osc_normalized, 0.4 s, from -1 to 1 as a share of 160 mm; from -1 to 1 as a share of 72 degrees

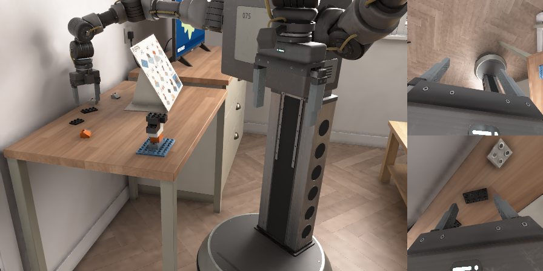R 440 -653 50, 0 0 -100, -99 -11 0, 81. L 459 371 308, 0 0 -100, 0 -100 0, 110. Base. Camera 952 759 516, -58 -72 -40, -79 62 2

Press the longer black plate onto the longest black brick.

[-0.009, 0.000, -0.141, 0.000, 0.000, 0.000, -0.48, 0.000, 0.000, 0.000, 0.000, 0.000, 0.000, -1.00, 0.000, 0.000, 0.000]
